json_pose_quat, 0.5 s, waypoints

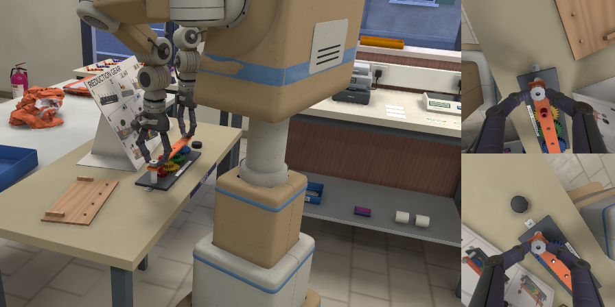R 388 -166 80, 0 0 -100, -92 40 0, 22, tips 0 -19 146, 0 20 146. L 316 67 79, 0 0 -100, 99 10 0, 22, tips 0 19 146, 0 -19 146. Base. Camera -459 911 594, 49 -78 -39, -83 -55 7
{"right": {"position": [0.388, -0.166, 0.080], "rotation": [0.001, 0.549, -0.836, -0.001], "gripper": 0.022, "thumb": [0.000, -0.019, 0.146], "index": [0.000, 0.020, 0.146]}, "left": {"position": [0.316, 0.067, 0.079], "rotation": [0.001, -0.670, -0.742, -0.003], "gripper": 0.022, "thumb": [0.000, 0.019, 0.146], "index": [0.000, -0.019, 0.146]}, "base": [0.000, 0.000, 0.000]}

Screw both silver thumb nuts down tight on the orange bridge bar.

{"right": {"position": [0.388, -0.165, 0.079], "rotation": [0.001, 0.021, -1.000, -0.002], "gripper": 0.008, "thumb": [0.000, -0.012, 0.144], "index": [0.000, 0.011, 0.143]}, "left": {"rotation": [0.001, -0.962, -0.271, -0.002], "gripper": 0.007, "thumb": [0.000, 0.013, 0.144], "index": [0.000, -0.010, 0.143]}, "base": [0.000, 0.000, 0.001]}
